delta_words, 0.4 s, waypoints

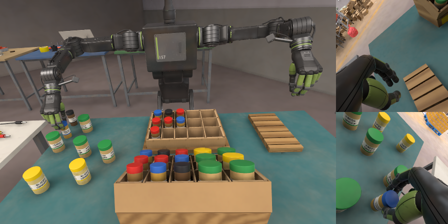R -505 443 689, 0 100 1, 13 1 -99, 30, tips 15 24 124, 24 69 125, 6 68 125, -9 40 64, -21 39 57. L 437 312 617, -1 100 0, 5 0 100, 15, tips 15 -32 124, 24 -62 126, 7 -62 125, -10 -41 66, -21 -39 59. Base. Camera 1317, -4 51 86, 100 7 0

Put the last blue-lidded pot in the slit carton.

R right 9 up 62 near 3 tipaway 0 close 15t501511498i499495499m500494498r499500495l501501497 L right 0 close 1t500500500i500499500m501500499r500500499l501500500 B500500500
